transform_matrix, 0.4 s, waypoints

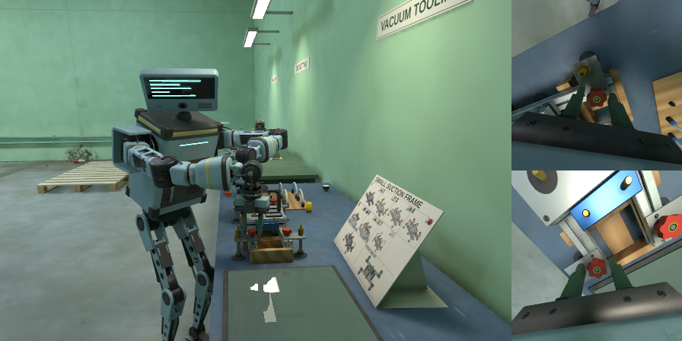R 643 -179 97, 0 -1 -100, 92 40 0, 43. L 401 73 97, 0 1 -100, -14 99 1, 43. Base. Camera 1322 -985 529, -62 76 -20, 77 63 -1
right matrix: -0.400 0.916 0.005 0.643 0.916 0.400 -0.012 -0.179 -0.013 0.000 -1.000 0.097; gripper: 0.043
left matrix: -0.990 -0.143 0.002 0.401 -0.143 0.990 0.006 0.073 -0.003 0.005 -1.000 0.097; gripper: 0.043
base: 0.000 0.000 0.000

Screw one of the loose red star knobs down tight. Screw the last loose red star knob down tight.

right matrix: -0.919 0.395 0.002 0.643 0.395 0.919 -0.011 -0.180 -0.007 -0.010 -1.000 0.098
left matrix: -0.466 -0.885 0.003 0.401 -0.885 0.466 0.005 0.073 -0.005 0.000 -1.000 0.098
